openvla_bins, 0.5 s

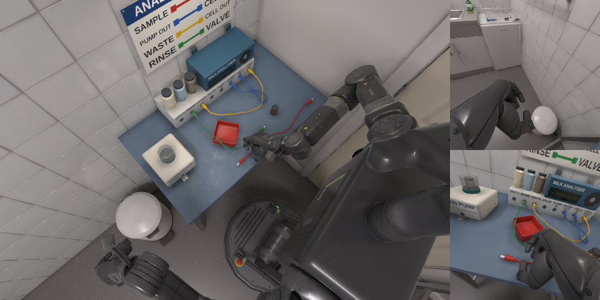R 95 14 987, -37 53 76, -56 -78 27, 9, tips 18 30 106, 18 64 108, 6 43 74, -10 40 66, -22 39 60. L -303 274 704, -25 -21 95, 78 -62 8, 9, tips 18 -30 107, 17 -65 108, 6 -44 74, -10 -40 66, -21 -39 60. Base. Camera 958, 1 -38 -93

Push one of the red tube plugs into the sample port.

116 142 148 130 129 125 23 128 128 128 128 128 128 128 128 128 128 128 128 128 128 128 128 128 128 128 128 128 25 128 128 128 128 128 128 128 128 128 128 128 128 128 128 128 128 128 128
